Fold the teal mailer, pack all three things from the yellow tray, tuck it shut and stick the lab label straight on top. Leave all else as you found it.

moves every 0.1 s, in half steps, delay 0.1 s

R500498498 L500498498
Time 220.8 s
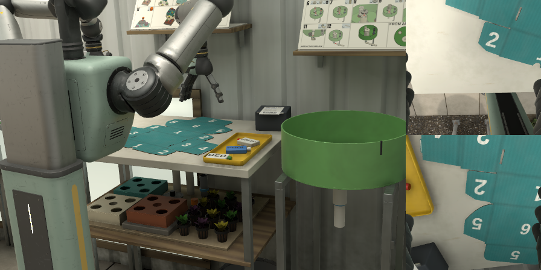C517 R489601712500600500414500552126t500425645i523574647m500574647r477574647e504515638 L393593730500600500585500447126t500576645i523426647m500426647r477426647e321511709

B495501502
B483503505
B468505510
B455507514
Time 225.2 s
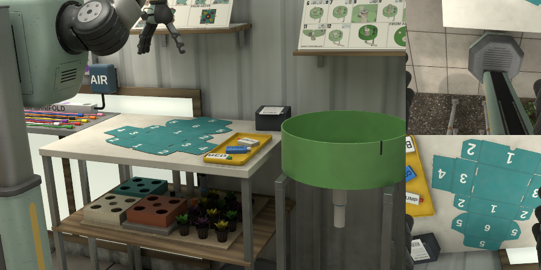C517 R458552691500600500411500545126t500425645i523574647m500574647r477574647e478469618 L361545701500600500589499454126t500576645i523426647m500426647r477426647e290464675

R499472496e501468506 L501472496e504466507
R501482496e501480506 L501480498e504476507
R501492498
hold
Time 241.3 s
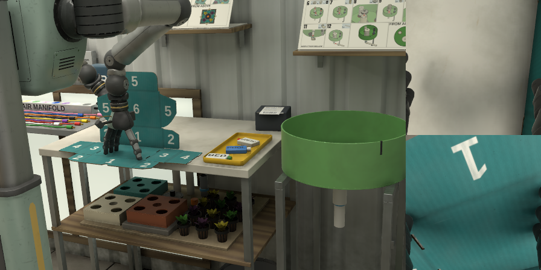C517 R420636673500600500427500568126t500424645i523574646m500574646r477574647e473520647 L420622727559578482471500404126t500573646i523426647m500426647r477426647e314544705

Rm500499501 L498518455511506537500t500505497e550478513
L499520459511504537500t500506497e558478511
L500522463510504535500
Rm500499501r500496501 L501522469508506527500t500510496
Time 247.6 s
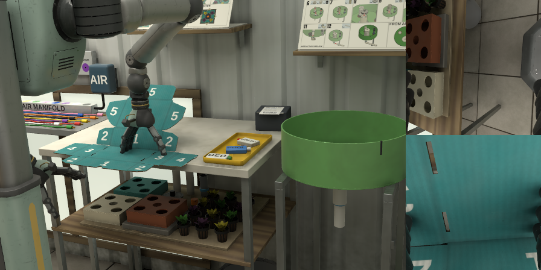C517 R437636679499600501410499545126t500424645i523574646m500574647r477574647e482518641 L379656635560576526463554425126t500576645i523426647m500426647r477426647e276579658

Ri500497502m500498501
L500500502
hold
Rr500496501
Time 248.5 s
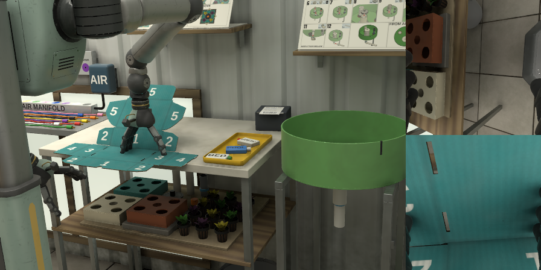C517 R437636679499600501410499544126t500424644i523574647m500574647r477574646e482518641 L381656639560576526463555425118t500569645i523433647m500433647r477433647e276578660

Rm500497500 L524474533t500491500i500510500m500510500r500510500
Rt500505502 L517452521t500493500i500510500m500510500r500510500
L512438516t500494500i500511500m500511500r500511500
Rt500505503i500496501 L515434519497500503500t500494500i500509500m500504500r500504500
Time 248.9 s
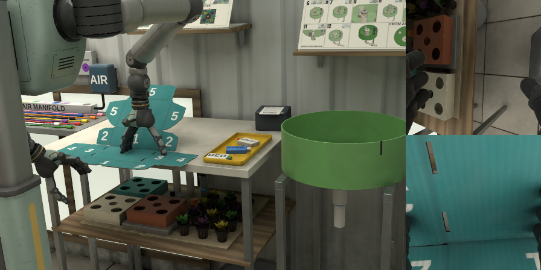C517 R437636679499600501410499544126t500423644i523574646m500574646r477574646e482518641 L384649644560576525463554425097t500560646i523444647m500446647r477446647e277576664

L519436528493500504500t500493499i500504499m500503499r500502499
Rt500506503m500498502 L525438537489500505500t500492499i500503499m500501499r500501499e501452557
L526446541487500507500t500499500i500502500m500502500r500502500e511442573
Rr500496502 L526458541487502507500t500489500i500508500m500507500r500506500e520440576
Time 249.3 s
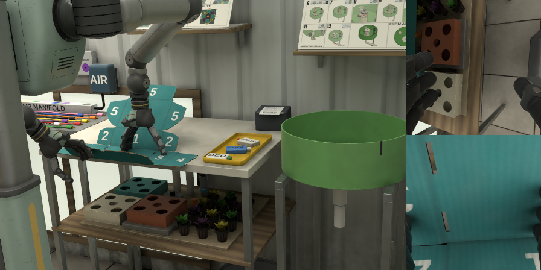C517 R437636679499600501411499545126t500424645i523574646m500574646r477574646e482518642 L387636650558579521462548421082t500553645i523452646m500453647r477454647e275569670

L524468542489502507500t500480499i500512500m500510499r500510499e526450566
Rt500506502m500497501r500496502 L521478546t500498499i500498500m500497499r500495499e529462553
L524488552497500503500m500491500r500488500
Ri500496502 L524500550t500508500i500493500r500484500
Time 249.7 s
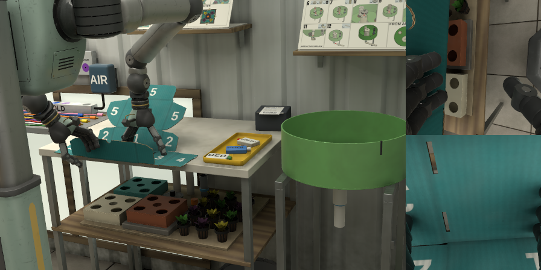C517 R437636679499600501411499545126t500424645i523574646m500574647r477574646e482518641 L392630659555582516459543419068t500544645i523457646m500457646r477463646e280559684

L520508543m500497500r500485499
L516510533r500483499
R500516490498496499500 L512508524r500480499
L509506514r500480499
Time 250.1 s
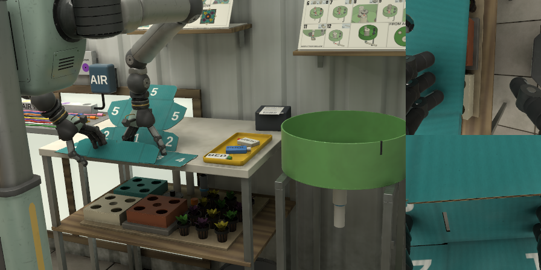C517 R437636679499600501411499546126t500424645i523575646m500575646r477574646e482518641 L396631666555582515459542419079t500549645i523452646m500452646r477459646e284557688

Lr500479500
Lr500478500
Rm500496502 L506504509500500500500r500477499
Lr500478499
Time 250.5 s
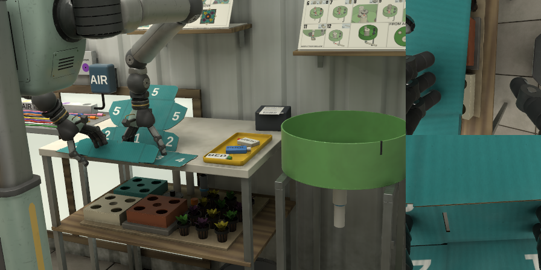C517 R437636679500600501411499546126t500424645i523575646m500574646r477574647e482518641 L396631666555582516459543419079t500549645i523452646m500452646r477456646e285557688

Lr500478498
Lr500478498
Ri500495503
Rr500496502
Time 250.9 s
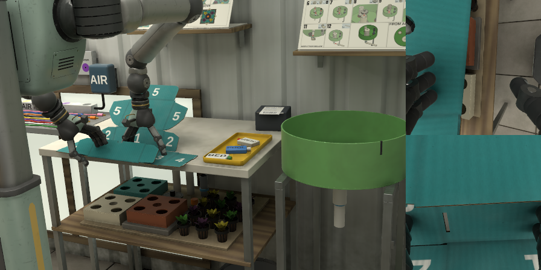C517 R437636679500600501411499546126t500424645i523574646m500574647r477574647e482518641 L396631666555582516459543419079t500549645i523452646m500452646r477452646e285557688

L504504507
Rt500506503m500495501 L500494500r500481499
L493486487
Ri500494501r500496501 L480484459r500489499
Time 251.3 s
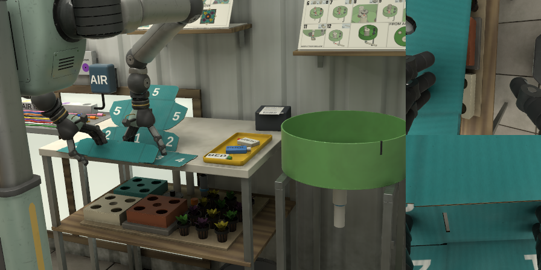C517 R437636679499600501411499546126t500424645i523574647m500574647r477574647e482518641 L396630666555582516460543419079t500549645i523452646m500452646r477441646e284557688

L466490432498502500500r500497499
Rm500497501 L450498425489504496500r500503500e447486467
Rr500497501 L437506441478506493500r500508501e431458467
L429506476471508490500r500514501
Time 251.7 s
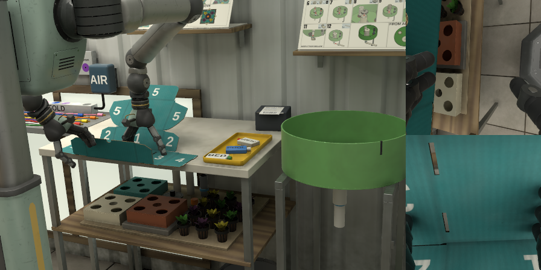C517 R437636679500600501411499546126t500424645i523574646m500573646r477573647e482518641 L387628654556582510459539418079t500549645i523452646m500452646r477437645e277556683

Ri500495502 L423502505467508491500r500513501
L418496527467506491500r500509501
Rt500507502 L414494536467504489500r500505500
Rm500497502r500497501 L421494547467504489500
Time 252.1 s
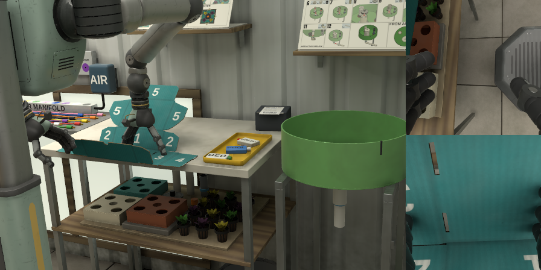C517 R437636679500600501411499545126t500424645i523574646m500573646r477573647e482518641 L370629655562578489456522413080t500550645i523452646m500452646r477450647e260539676

L432496561467502491500
Ri500495502m500497502r500497501 L462496577470502493500
L494500581474502494500
L521502583482500494500
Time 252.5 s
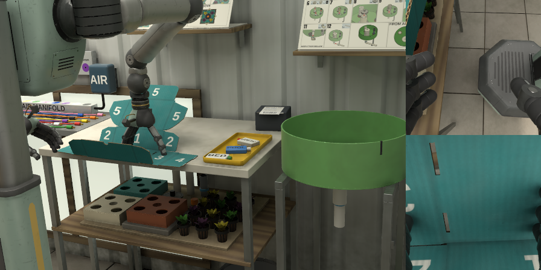C517 R437636679499600501411499545126t500424645i523574646m500574647r477574646e482518641 L358628670566569471455505411080t500550645i523452646m500452646r477452646e255528671

L536504576490500494500
L533504554495500497500
L524502533
L514500515
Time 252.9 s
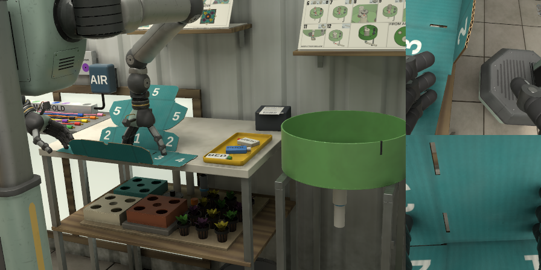C517 R437636679499600501411499545126t500424645i523574646m500574647r477574646e482518641 L364629684568565466455500411080t500550645i523452646m500452646r477452646e261535678

Rt500506503 L505500503502500500500
L500500498
Rm500497501
Rm500497501
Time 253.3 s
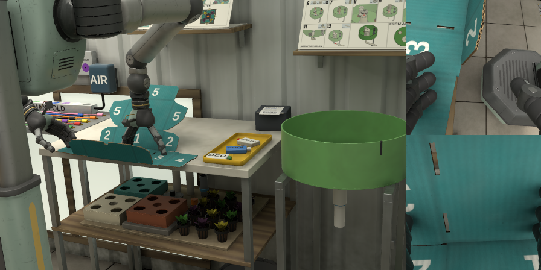C517 R437636679499600501411499545126t500424645i523574646m500574647r477574646e482518641 L365630686568565466455500411080t500550645i523452646m500452646r477452646e263536679

Rr500498502
hold
L503500495
Rm500497501
hold
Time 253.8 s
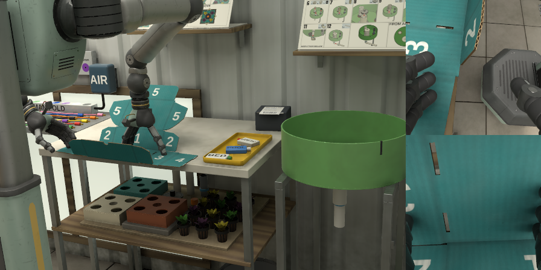C517 R437636679500600501411499545126t500424645i523574646m500574647r477574647e482518641 L365630685568565466455500411080t500550645i523452646m500452646r477452646e262536679

Rt500506502r500498500
hold
R500514492
R501510496
R503508505498494499500m500497501
R509508521498488499500i500495503e492518502
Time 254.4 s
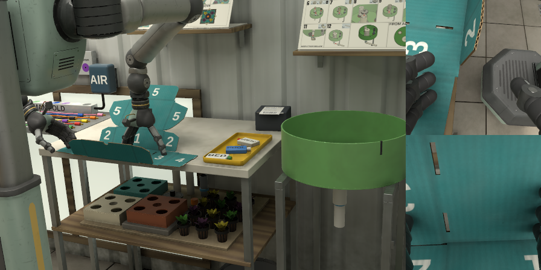C517 R437636679499600501411499545126t500425645i523574647m500574647r477574647e482518642 L365630685568565466455500411080t500550645i523452646m500452646r477452646e262536679

R508508515500486498500e498526500
R498508490500490498500e500516500 Le503498503
R490508474500492498500
R489510470t500503501i500495501m500498500
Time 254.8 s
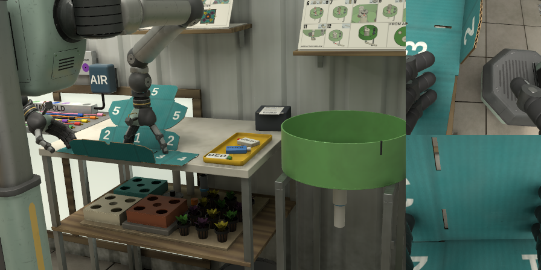C517 R437636681499600501408499538126t500426645i523574648m500573647r477573647e483520641 L365630685568565466455500411080t500550645i523452646m500452646r477452646e262536679

R493512477
R497516486i500496501 L500498498
R500518490t500503501i500496501m500499501
Rt500503502r500500499
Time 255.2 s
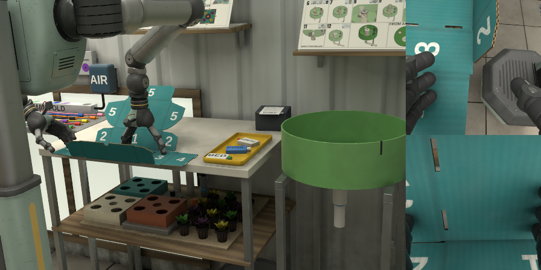C517 R436636679500600501407499536126t500426645i523573647m500573646r477573647e483520641 L365630685568565466455500411080t500550645i523452646m500452646r477452646e263535679

Rt500503502
Rt500502502r500501500
Rt500502501
Rm500500501 L505500497
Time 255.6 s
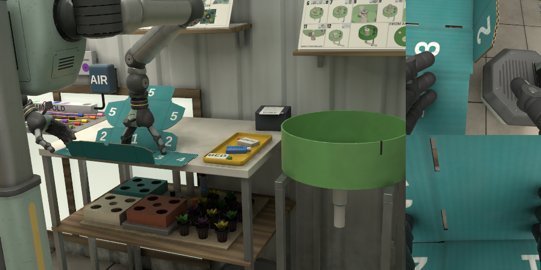C517 R436636679500600501407499536126t500425646i523573647m500573647r477573646e483520641 L365630685568565466455500411080t500550645i523452646m500452646r477452646e263535679

Ri500497501 L513500493
Rm500500501 L526502490500498500500
Rm500500499 L541504491500496500500
Rt500501500m500500499 L550504495
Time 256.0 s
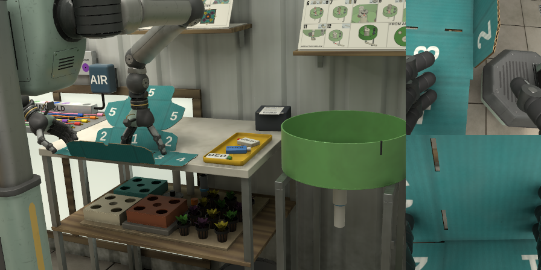C517 R436636679500600501407499536126t500425646i523573647m500574647r477574647e483520641 L368630684569564466456500410080t500550645i523452646m500452646r477452646e264536680

Ri500497501r500501500 L556502501500498500500
L551500517
L544498531500498502500e535512529
Ri500497502 L540496538504500507500
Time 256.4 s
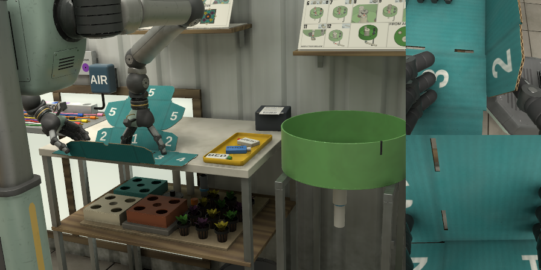C517 R436636679499600501407499536126t500425645i523574646m500574646r477574647e483520641 L379631685569564467457500410080t500550645i523452646m500452646r477452646e270542684

L540494540508500515500
L546490530509500522500
Rt500501500i500497501 L553490516513500528500
L560488501515500527500t500498500
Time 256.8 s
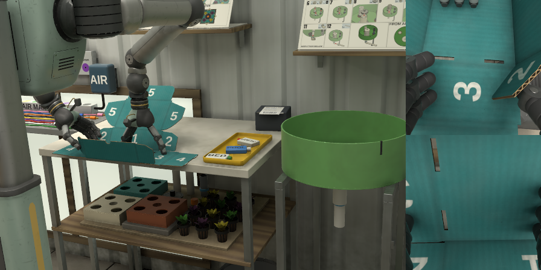C517 R436636679499600501407499536126t500425645i523574647m500574646r477574647e483520641 L387630693562572470457500410081t500551645i523452646m500452646r477452646e279543691

L556490487512500526500
Rt500500501 L549490480511498522500
L535494482508498515500t500498500
Rm500500501 L512496489503500503500t500498500
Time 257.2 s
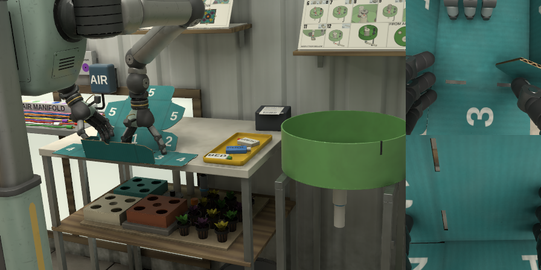C517 R436636679499600501407499536126t500425645i523574647m500574646r477574647e483520641 L399628691547586478457500409080t500550645i523452646m500452646r477452646e295544700

Ri500498501r500500499 L485500497499500494500
L459500508492500483500
L432500516488500474500e415484460
L418502527487500470500t500501500
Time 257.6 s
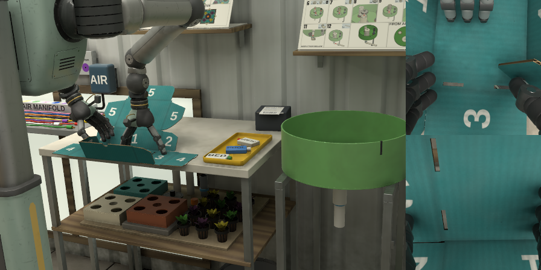C517 R436636679500600501407499536126t500425646i523574647m500574647r477574646e483520641 L396628691551583476457500410078t500548645i523452646m500452646r477452646e289544697

Rt500500499 L414504538487500470500
L433504548488500476500t500502500
Rm500501499 L459504563492498483500
Rr500500501 L492506570496500491500t500501500
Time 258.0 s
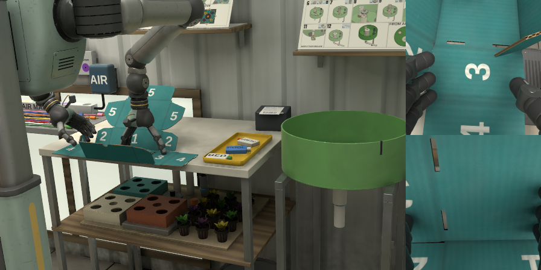C517 R436636679499600501407499536126t500425645i523574647m500574647r477574646e483520641 L380629700566568469457500410079t500549645i523452646m500452646r477452646e274540689

L519506572
Rr500500501 L543504552
L557504514500504500500e551512527
Rt500500501i500498501 L544502479500508500500e535506519
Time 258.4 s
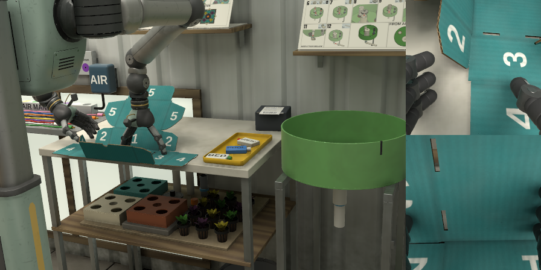C517 R436636679499600501407499536126t500424644i523574647m500574646r477575647e483520640 L384630715569564467457500410080t500549645i523452646m500452646r477452646e285544695

L513500460500512500500
L486500450500516500500
L475500446502520501500
L481496443506520507500
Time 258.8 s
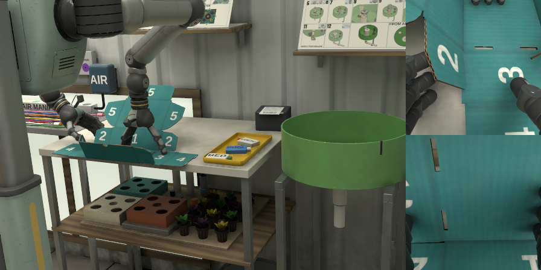C517 R436636679499600501407499536126t500424645i523574647m500574646r477574647e483520641 L386631707566564461449500414080t500549645i523451646m500452646r477452646e285543695

L494494440509518514500
L512494446511508520500i500503500
L531498458514494524500i500504501
L542500470516480523500
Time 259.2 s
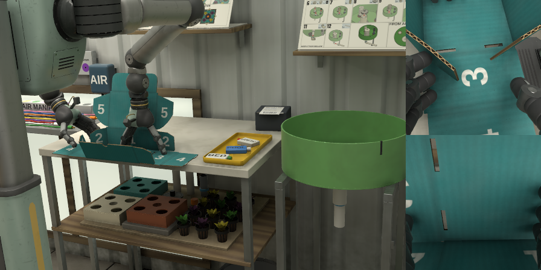C517 R436636679499600501407499536126t500424645i523574647m500574646r477574647e483520641 L384630696555572459440500420080t500549645i523450646m500452646r477452646e284541695

L547498475515474521500i500503501e524504513
Rm500500501 L546498479511470522500e535504519
Ri500499500r500499499 L545498483509470521500
L540498487508474517500
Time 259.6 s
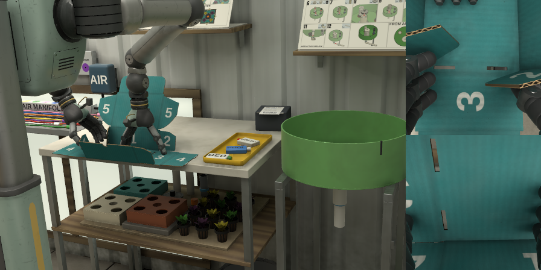C517 R436636679499600501407499536126t500424645i523574647m500574647r477574647e483520641 L393630690547585478458500409080t500550645i523454647m500452646r477452646e290542698

L531496493507480511500i500499500
L519496495504486507500
Rm500499500 Li500498500
Rr500500501
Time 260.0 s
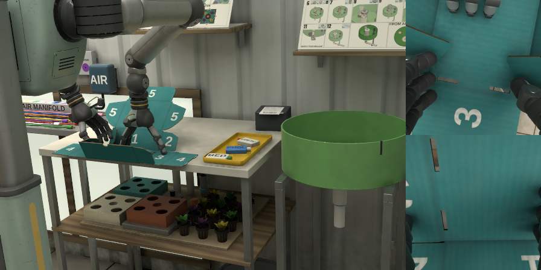C517 R436636679499600501407499536126t500424645i523574646m500574647r477574646e483520641 L398630689543589487470501405079t500549645i523454647m500452646r477452646e295543700

Li500497499
Rt500500499m500499500
Lt500501500
Rm500499500 Li500498500
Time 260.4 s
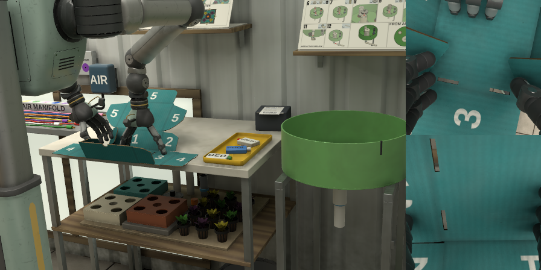C517 R436636679499600501407499536126t500424645i523574646m500574647r477574646e483520641 L398630689543589487470501404079t500549645i523453646m500452646r477452646e295543700

Ri500499501r500499501
hold
Rt500501501 L500492498498502499500t500504500i500495500m500497500r500497500
L497476497498506499500t500509500i500491500m500493500r500493500
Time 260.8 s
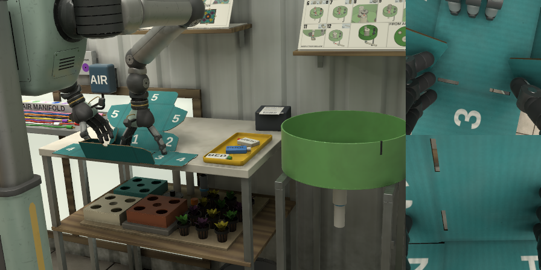C517 R436636679499600501407499536126t500424644i523574647m500575646r477575647e483520641 L398630689543589487470501404080t500549645i523452646m500452646r477452646e295543700

L491448496497512497500t500514499i500486500m500490500r500490500
Rm500498501r500498501 L484422500497518495500t500517499i500484499m500489500r500489500
Rr500498500 L466422494503516493500t500519497i500483498m500489500r500489500
Rt500501501 L442442481510508491500t500520496i500485498m500489500r500489500
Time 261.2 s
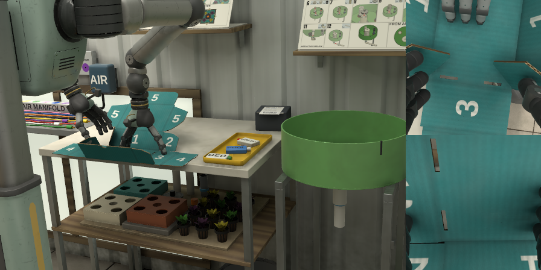C517 R436636679499600501407499536126t500424644i523574647m500574646r477575647e483520641 L395617689545587481461500408105t500563645i523436646m500441647r477441647e288536699

L422472465521500491500t500508500i500493500m500491500r500489500
L414496450527496492500t500501502m500493500r500491500
L415516442529494491500t500500503i500501502m500494500
Rr500498501 L419536441530494489500t500501501r500498500
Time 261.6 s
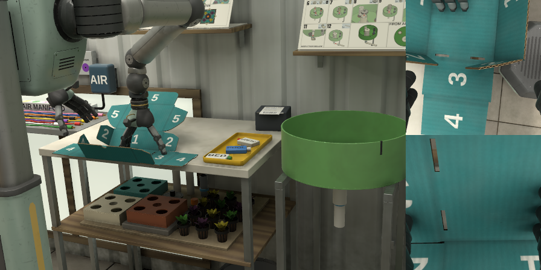C517 R436636679499600501407499536126t500424645i523574647m500574646r477574646e483520641 L380612682550586493461515409126t500575644i523425645m500430647r477428646e272532689

L428552447528494489500
L436562455525496492500
Rm500498501 L446570463523496493500
Rt500502501 L458578471525494492500
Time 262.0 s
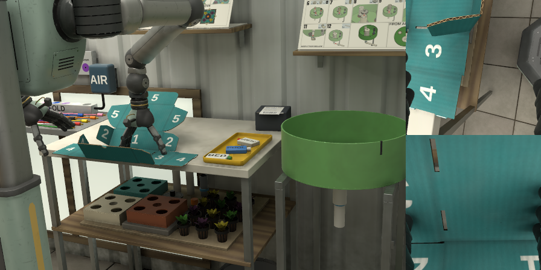C517 R436636679499600501407499536126t500424645i523574647m500574646r477574646e483520641 L364622672556582513468536412126t500575645i523426647m500426646r477426646e254529671

L465584473527494494500
L472594478530492495500e532596507
L484602483532488497500
L495590487528490498500
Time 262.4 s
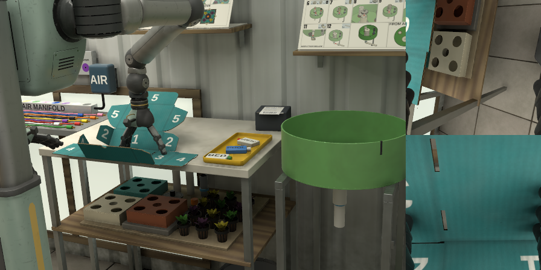C517 R436636679499600501407499536126t500424645i523574647m500574647r477574646e483520641 L356640667558576531474553419126t500575645i523426647m500426646r477426646e256541669

L502564489520492499500
L505534497
L505512497504498499500
hold
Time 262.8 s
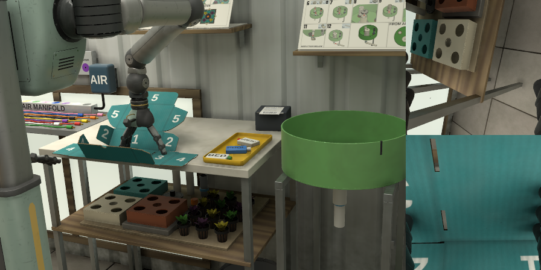C517 R436636679499600501407499536126t500424645i523574647m500574647r477574646e483520641 L354655666556570545480564426126t500576645i523426647m500426647r477426646e264559666

hold
Rt500502500
hold
Rr500498502 L504500499
Rt500502501i500499500 L502500501
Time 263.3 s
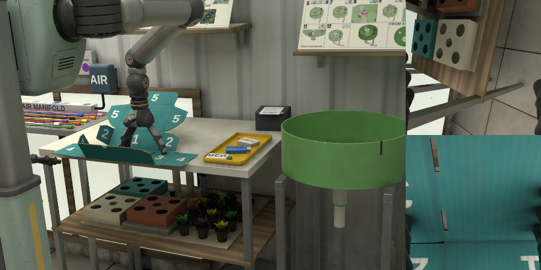C517 R436636679499600501407499536126t500424644i523574647m500574646r477574646e483520641 L354655666556569545480564426126t500576645i523426647m500426647r477426646e264560666

hold
Rm500497501r500497501
hold
hold
Lt500508496i500500499m500494497r500498499
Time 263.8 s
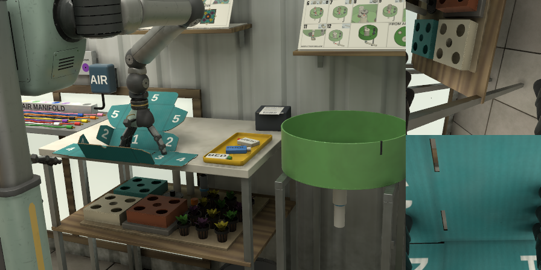C517 R436636679499600501407499536126t500424644i523574646m500574646r477574647e483520641 L354655666556569545480564426126t500576645i523426647m500426647r477426646e264560666

Lt500515491i500510502
Lt500517489i500518505
Rt500503502 Li500518504
Rr500497500 Li500518503
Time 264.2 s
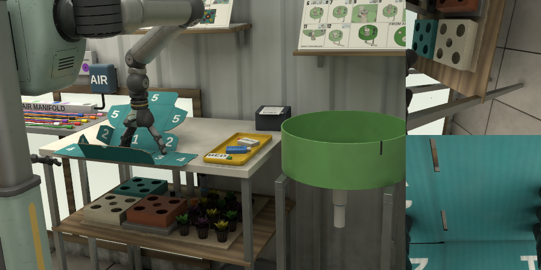C517 R436636679499600501407499536126t500424644i523574646m500574646r477574647e483520641 L354655666556569545480564426126t500589637i523438650m500420644r477424646e264560666

Rt500504502 Li500518502
Li500518501
Ri500500501 Li500518500
Li500518499
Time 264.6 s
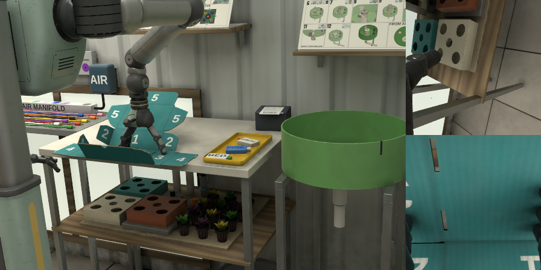C517 R436636679499600501407499536126t500424645i523574646m500574646r477574646e483520641 L354655666556569545480564426126t500593633i523460652m500420644r477424646e264560666

Li500518498
Rr500497502 Li500517497
Li500517496
Ri500499500m500497502 Li500517495
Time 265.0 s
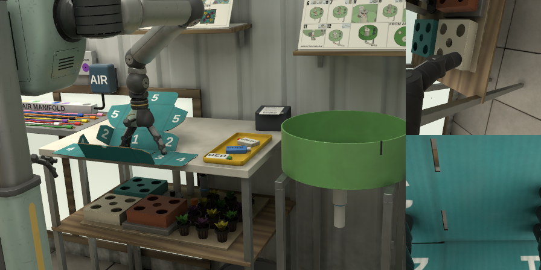C517 R436636679499600501407499536126t500425645i523574647m500574646r477574646e483520641 L354655666556569545480564426126t500594633i523481650m500420644r477424646e264560666

Li500516494
Li500516493
Rt500503501 Li500515492
Li500514491
